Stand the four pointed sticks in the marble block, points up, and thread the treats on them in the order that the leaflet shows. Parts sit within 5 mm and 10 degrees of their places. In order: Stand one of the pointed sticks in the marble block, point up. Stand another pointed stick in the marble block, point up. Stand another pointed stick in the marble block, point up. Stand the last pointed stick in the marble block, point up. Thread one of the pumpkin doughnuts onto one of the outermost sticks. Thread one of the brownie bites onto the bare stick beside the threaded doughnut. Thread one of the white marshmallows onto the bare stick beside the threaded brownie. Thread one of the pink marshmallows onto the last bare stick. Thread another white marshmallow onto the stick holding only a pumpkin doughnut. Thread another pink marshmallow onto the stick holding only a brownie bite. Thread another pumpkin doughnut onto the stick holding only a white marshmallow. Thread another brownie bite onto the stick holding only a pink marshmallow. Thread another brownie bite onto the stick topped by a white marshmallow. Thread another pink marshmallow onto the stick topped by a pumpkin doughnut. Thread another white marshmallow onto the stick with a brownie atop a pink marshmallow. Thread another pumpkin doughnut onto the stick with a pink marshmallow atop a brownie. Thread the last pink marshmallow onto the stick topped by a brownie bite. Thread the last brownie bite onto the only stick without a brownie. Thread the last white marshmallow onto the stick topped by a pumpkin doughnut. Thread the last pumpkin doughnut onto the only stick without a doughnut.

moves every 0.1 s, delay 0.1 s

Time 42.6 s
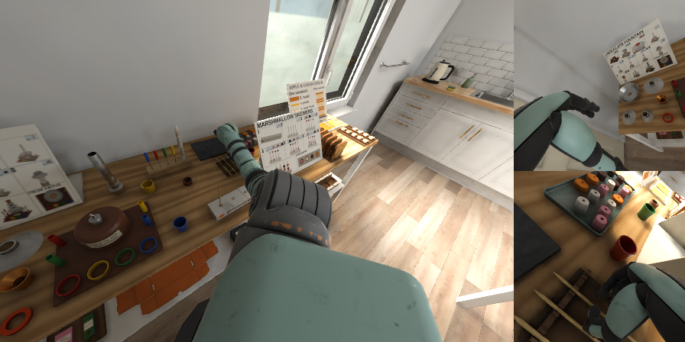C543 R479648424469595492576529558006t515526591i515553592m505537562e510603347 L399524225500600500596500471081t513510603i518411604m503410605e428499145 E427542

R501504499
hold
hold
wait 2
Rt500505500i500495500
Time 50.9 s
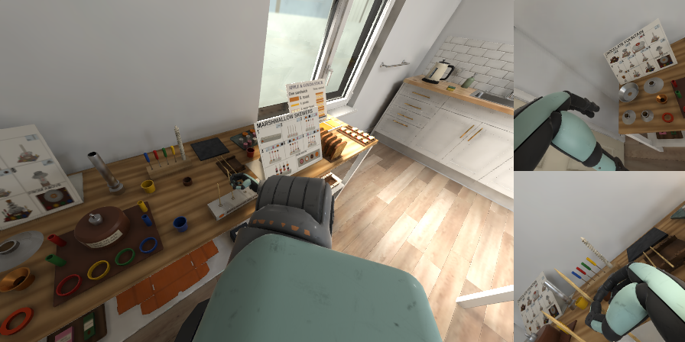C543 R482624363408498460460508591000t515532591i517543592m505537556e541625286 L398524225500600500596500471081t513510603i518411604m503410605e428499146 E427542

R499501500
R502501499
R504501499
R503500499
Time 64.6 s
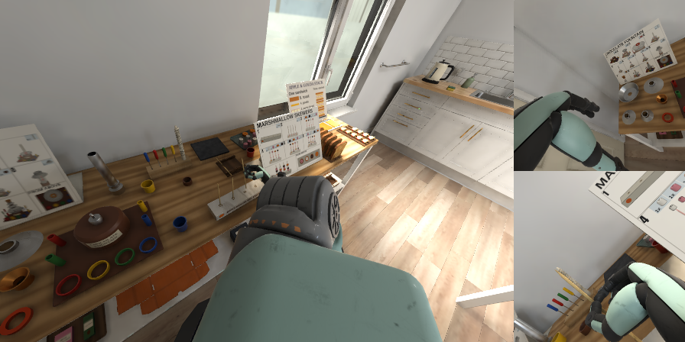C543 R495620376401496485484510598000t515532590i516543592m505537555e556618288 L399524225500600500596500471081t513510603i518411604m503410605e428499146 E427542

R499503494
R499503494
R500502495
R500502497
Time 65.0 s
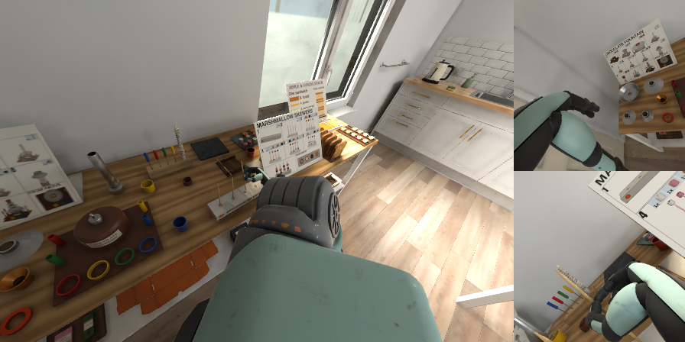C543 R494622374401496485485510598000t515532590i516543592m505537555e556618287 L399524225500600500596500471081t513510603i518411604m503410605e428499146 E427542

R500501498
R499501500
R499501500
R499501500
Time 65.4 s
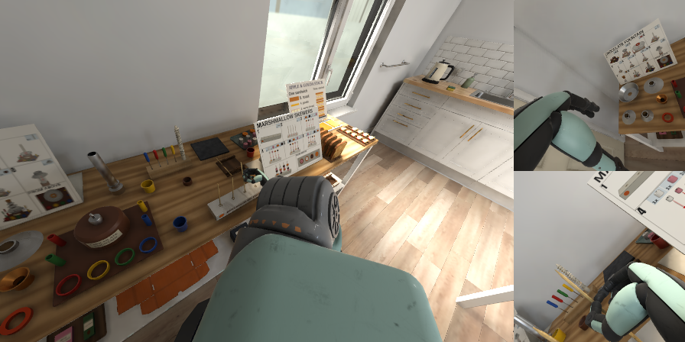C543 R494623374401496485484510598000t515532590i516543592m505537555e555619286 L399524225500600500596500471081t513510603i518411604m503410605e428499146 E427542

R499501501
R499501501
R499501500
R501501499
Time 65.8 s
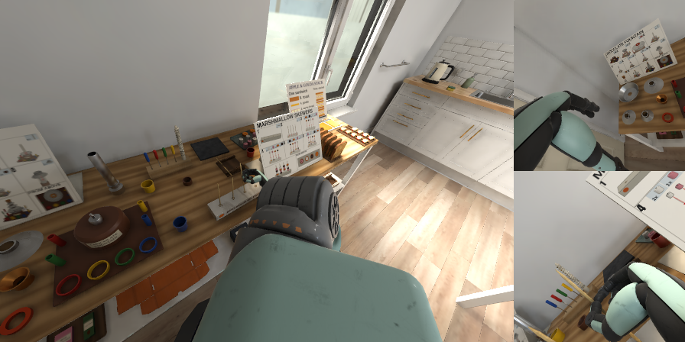C543 R493624374401496485484510598000t515532590i516543592m505537555e554619287 L398524225500600500596500471081t513510603i518411604m503410605e428499146 E427542

R504501498
hold
hold
R501498499
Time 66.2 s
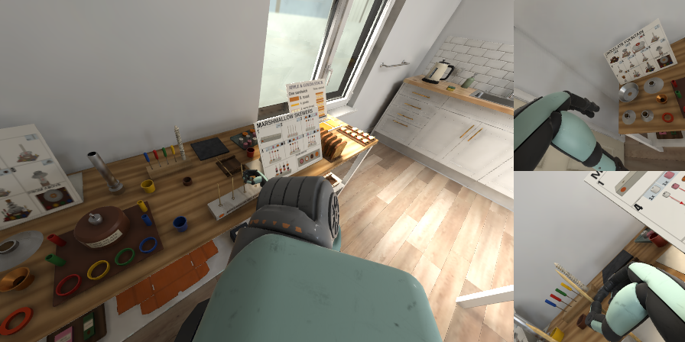C543 R494625374401496485485510598000t515532590i516543592m505537555e554619286 L398524225500600500596500471081t513510603i518411604m503410605e428499146 E427542

hold
hold
R501499499501500501500
R502500498502500503500
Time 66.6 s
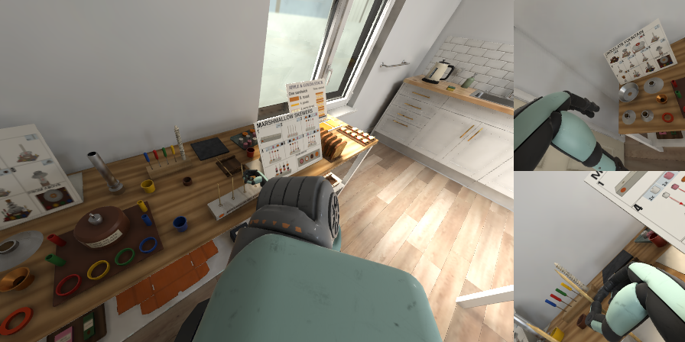C543 R494625374401496485484509598000t515532590i516543592m505537555e554619286 L399524225500600500596500471081t513510603i518411604m503410605e428499146 E427542

R503501498502501503500
R503502498502501503500
R503501498503500504500
R503501498502500504500
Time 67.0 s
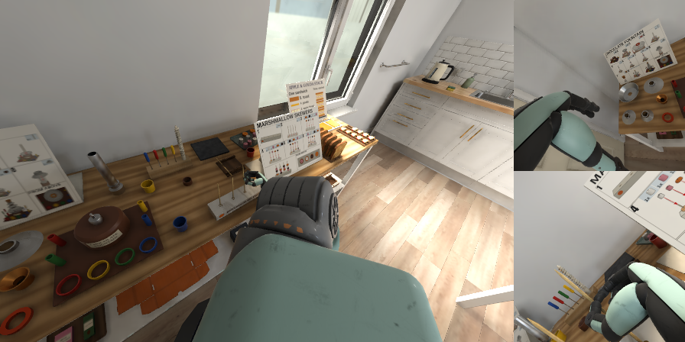C543 R495626373401492485485505599000t515532590i516543592m505537555e552620285 L399524225500600500596500471081t513510603i518411604m503410605e428499146 E427542

R503501498502500503500
R503501498502500503500
R503503498502500504500
R503504498502500504500
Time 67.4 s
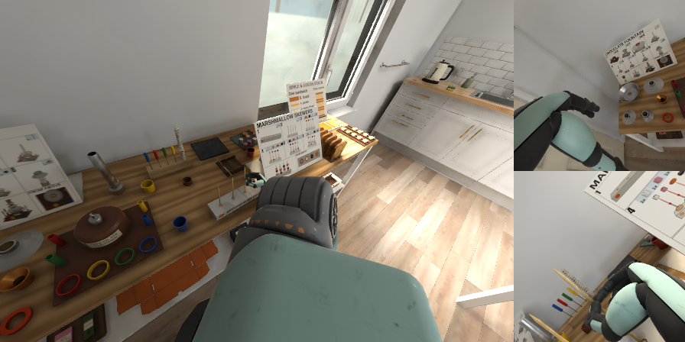C543 R496627372402487485485501599000t516532590i516543592m505537555e549621284 L399524225500600500596500471081t513510603i518411604m503410605e428499146 E427542

R503506498503501504500
R502508498503501504500
R501505499
R501501499
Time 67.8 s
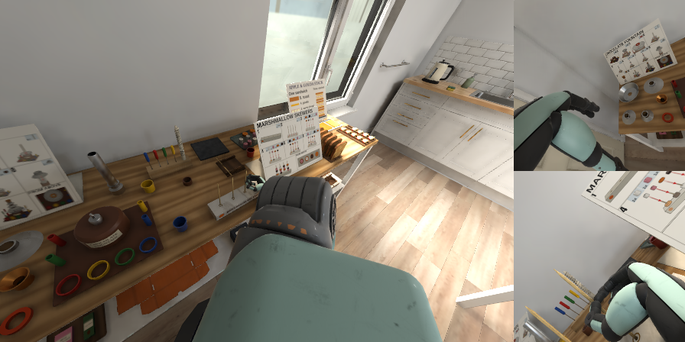C543 R497630372403482485486497599000t516532590i516543592m505537555e546623285 L399524225500600500596500471081t513510603i518411604m503410605e428499146 E427542

hold
Rt498503498
Rt499503499
Rt500501500i500499500
Rt501499500i500501500
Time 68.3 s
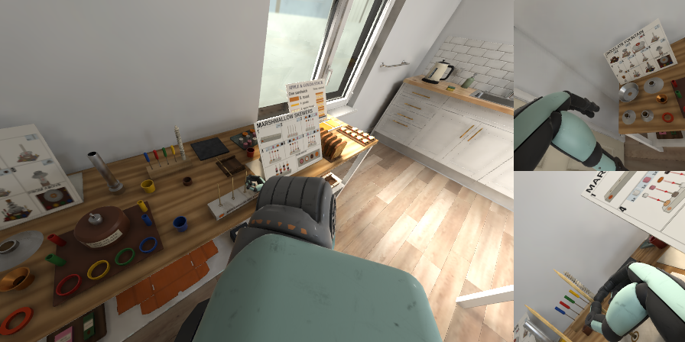C543 R497630372403482485486497599000t515532590i516543592m505537555e545623285 L398524225500600500596500471081t513510603i518411604m503410605e428499146 E427542

Rt501498500
Rt500497500i500502500
Rt500496500i499506500m500500501
Rt499494500i499509500m500501503
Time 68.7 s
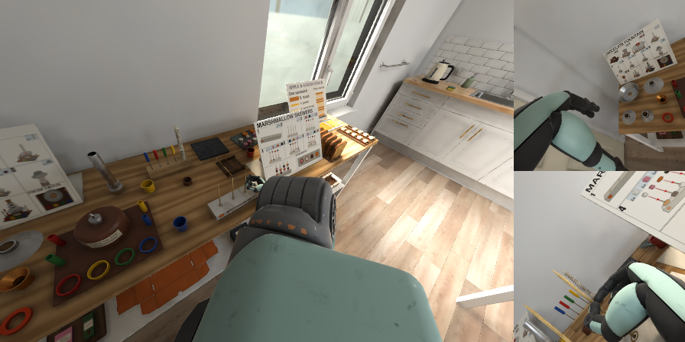C543 R497630372403482485486497599000t516529590i516545592m505537555e546623285 L399524225500600500596500471081t513510603i518411604m503410605e428499146 E427542

Rt499497500
Rm500501503
Rm500500502
R502498500m500499504
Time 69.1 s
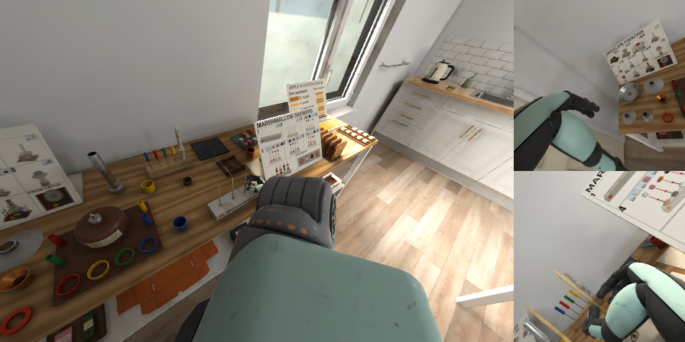C543 R497630372403482485486497599007t515526590i515553592m505538559e546623285 L399524225500600500596500471081t513510603i518411604m503410605e428499146 E427542

R513497503
R523492506500500499500
R517476511498502495500
R504459516496505491500
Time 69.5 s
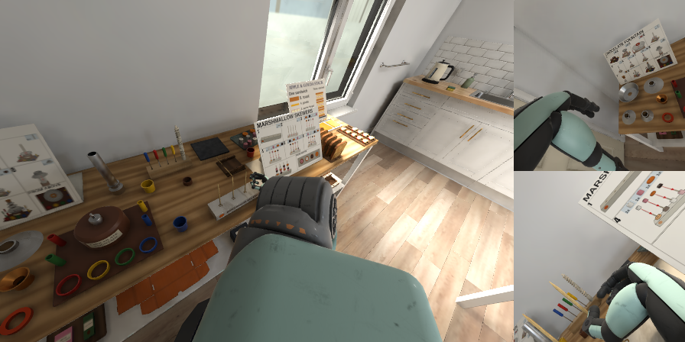C543 R503628374402484486486498599007t515526590i515553592m505536562e549622286 L399524225500600500596500471081t513510603i518411604m503410605e428499146 E427542

R496451518496506490500
R493450518496506490500
R492450519495507489500e539471522
R491452520494507487500e546458532
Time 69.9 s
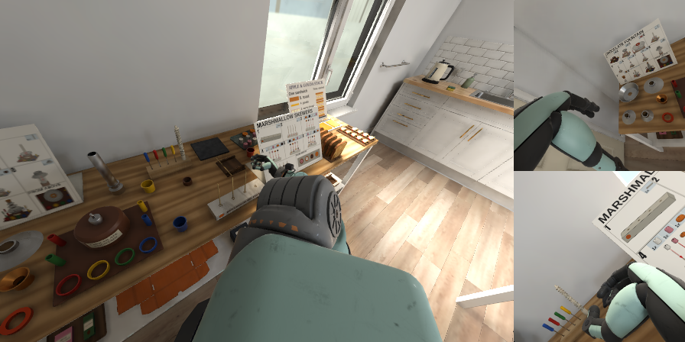C543 R501608382400499494494506600007t515526590i515553592m505536562e561615290 L398524225500600500596500471081t513510603i518411604m503410605e428499146 E427542

R490461520494508486500
R488472517494508486500e536446540
R486483514495508486500
R486494513495508486500
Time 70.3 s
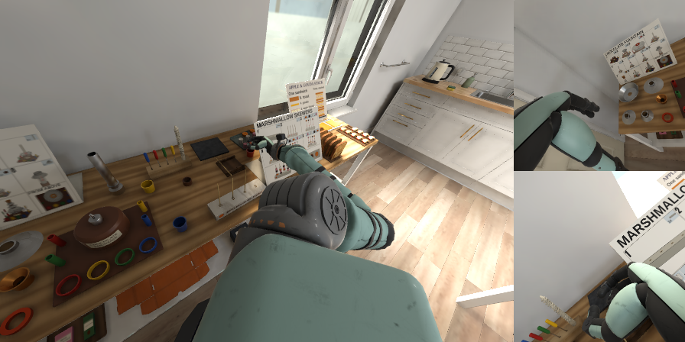C543 R496594391402520504507515599007t515526590i515553592m505537562e579594305 L398524225500600500596500471081t513510603i518411604m503410605e427499146 E427542

R487504512494509485500
R488511511494509485500
R488515510494509485500
R488517510493509485500
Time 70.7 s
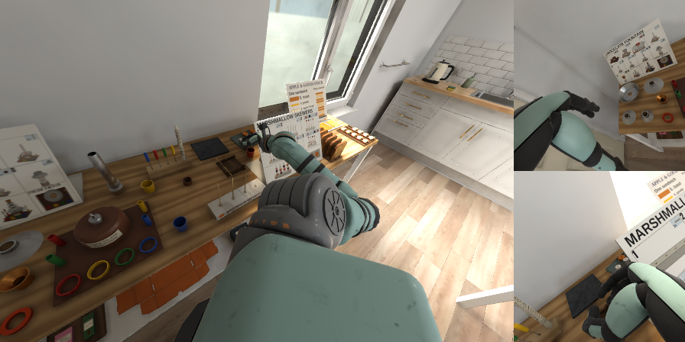C543 R490598396410542513523520595007t515526590i515553592m505537562e576593316 L398524225500600500596500471081t513510603i518411604m503410605e428499146 E427542

R487518510493509485500
R486518509494508484500
R487518509494508484500
R487518509494508485500
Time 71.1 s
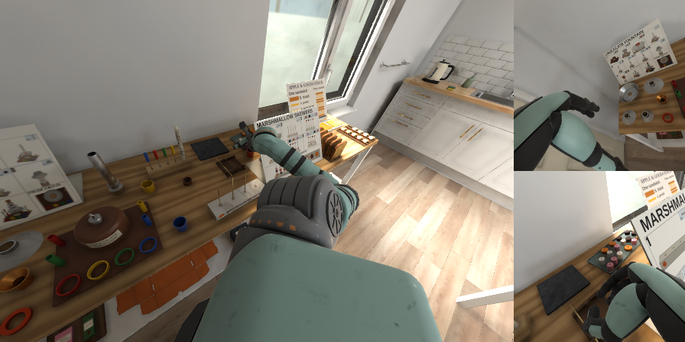C543 R485608401425563519540522589007t515526590i515553592m505537562e568594328 L398524225500600500596500471081t513510603i518411604m503410605e428499146 E427542

R487518509494508485500
R487518509493508484500
R487518509493508484500
R487518509494508485500
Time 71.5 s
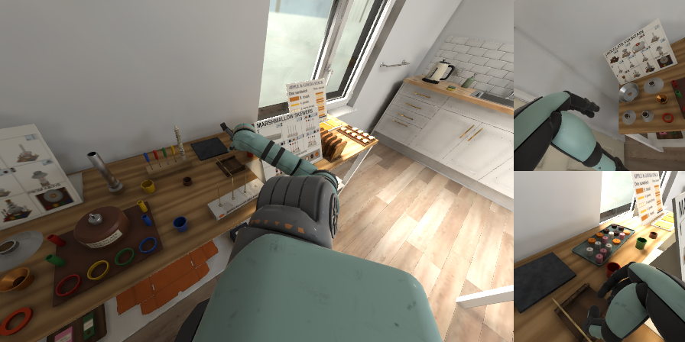C543 R479618406444580520555519581007t515526590i515553592m505537562e557592340 L398524225500600500596500471081t513510603i518411604m503410605e428499146 E427542

R486517509494508485500e464495523
R486518509494508485500
R487518510494508485500
R487518510494508485500
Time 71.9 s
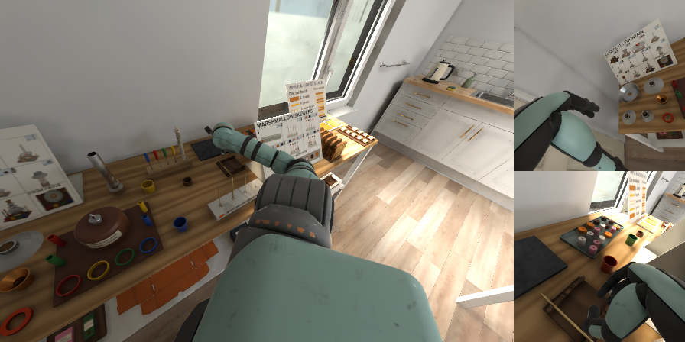C543 R474627411466592517569512572007t515526590i515553592m505537562e541591350 L399524225500600500596500471081t513510603i518411604m503410605e428499145 E427542

R486518509494508485500
R487519508494507486500
R491522505496505490500
R495524502498503494500
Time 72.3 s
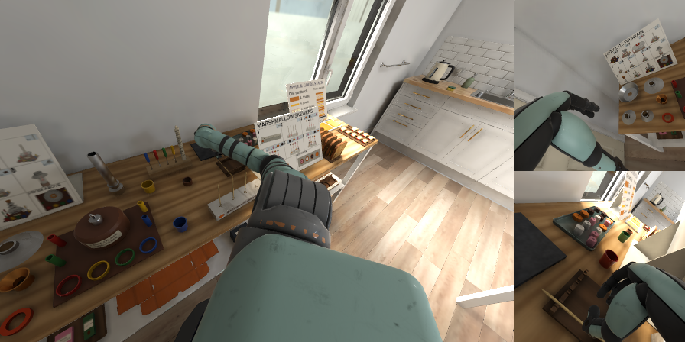C544 R469637415489599510578502563007t515526590i515553592m505537562e520593354 L399524225500600500596500471081t513510603i518411604m503410605e428499145 E427542

R499515500
R500504499
hold
hold
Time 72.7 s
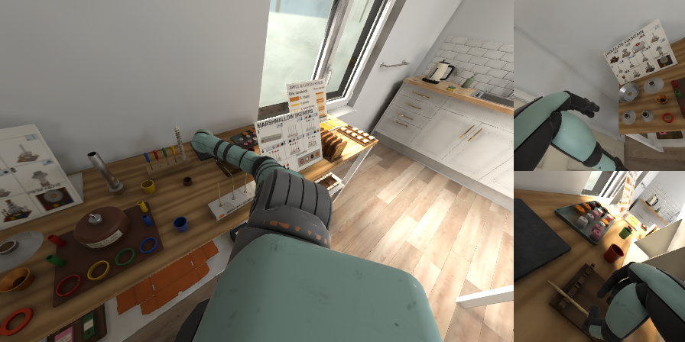C543 R468643415492599510579500561007t515526590i515553592m505537562e514594353 L399524225500600500596500471081t513510603i518411604m503410605e428499145 E427542

hold
hold
R501507499
R501515499
R501515498
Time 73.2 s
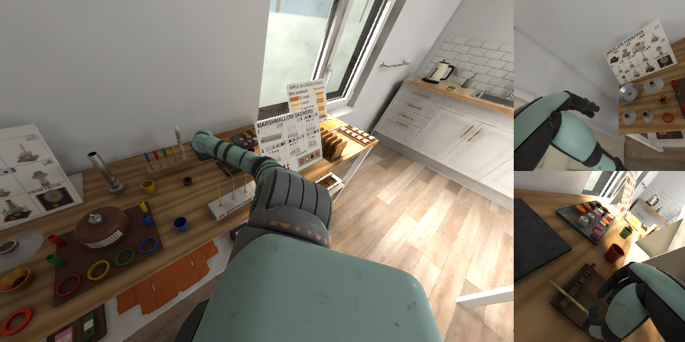C543 R468644415492599510579500561007t515526590i515553592m505537562e514595353 L399524225500600500596500471081t513510603i518411604m503410605e428499145 E427542

R501511498
R501506499
hold
hold
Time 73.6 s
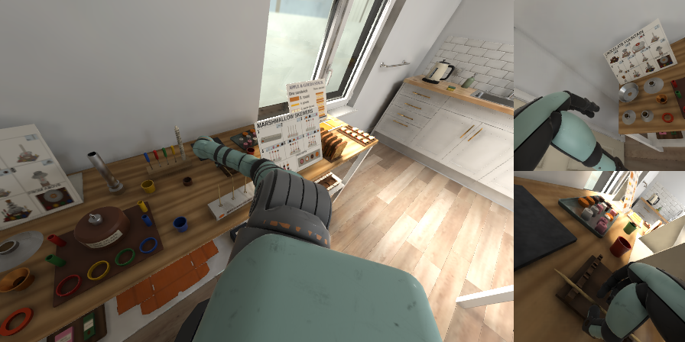C543 R468650415492599510579500562007t515526590i515553592m505537562e513596352 L399524225500600500596500471081t513510603i518411604m503410605e428499145 E427542

hold
hold
hold
R500497498
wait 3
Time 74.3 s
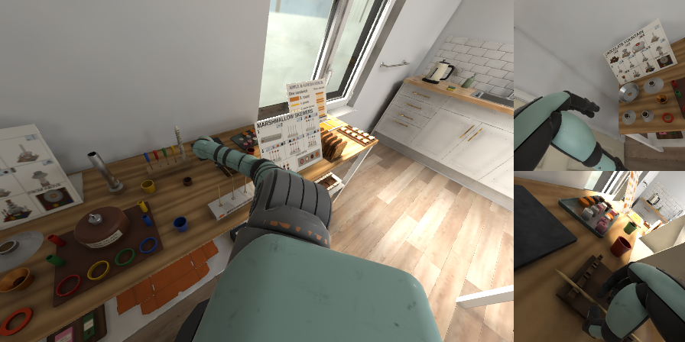C543 R468650415492599510579500562007t515526590i515553592m505537562e513596352 L399524225500600500596500471081t513510603i518411604m503410605e428499145 E427542

Rt500505500i500495500
hold
Ri501495500
Ri501494500
Rt500502500i501495500
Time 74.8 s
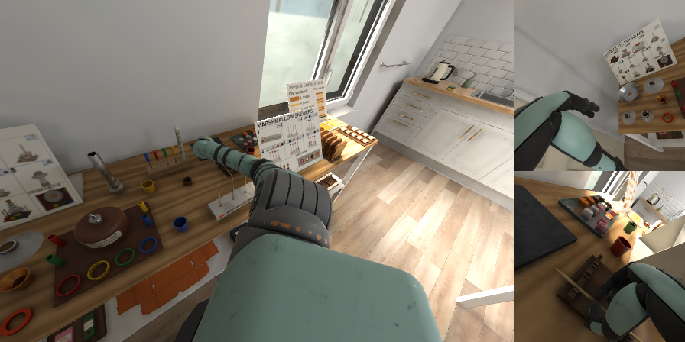C543 R468650415492599510579500562000t515530590i515548592m505537562e513596352 L399524225500600500596500471081t513510603i518411604m503410605e428499145 E427542

Rt500502500i501495499
Rt500503500i500497499
Rt500501499
Rt500502498i500498498m500500497
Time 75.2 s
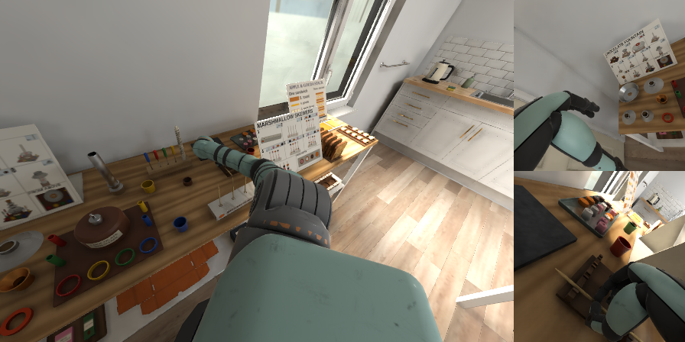C543 R468650415492599510579500562000t515531591i516544592m505537562e513596352 L399524225500600500596500471081t513510603i518411604m503410605e428499145 E427542

hold
R501497499t501503498i501497498
R501494499t500503499m500500497
R501490499i500497499
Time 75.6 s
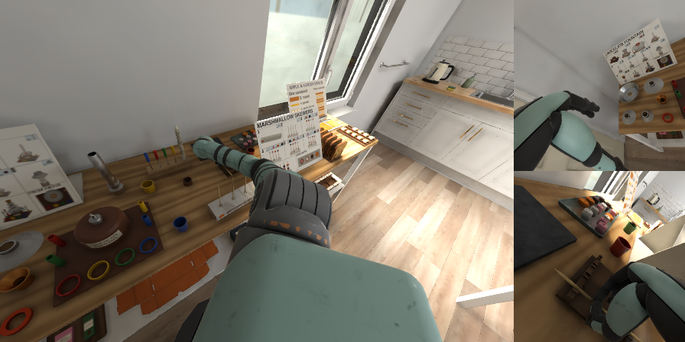C543 R468650415492599510579500562000t515532590i516543591m505537559e513596352 L399524225500600500596500471081t513510603i518411604m503410605e428499145 E427542

R500487499m500500497
R500486499e502495503
R501487498
R501490499
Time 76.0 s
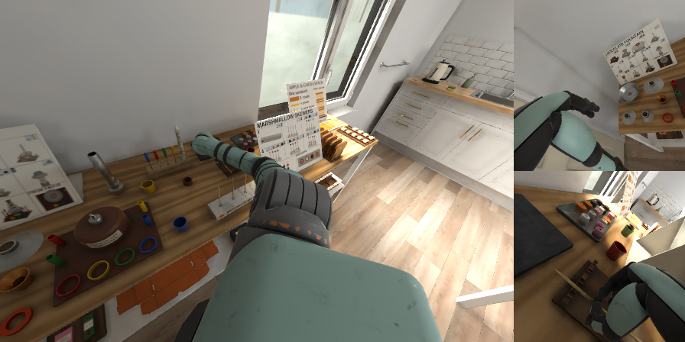C543 R468645415492599510579500562000t514532590i516543591m505537556e514595353 L399524225500600500596500471081t513510603i518411604m503410605e428499145 E427542

hold
hold
hold
R502485498501499501500
R504472497501498503500
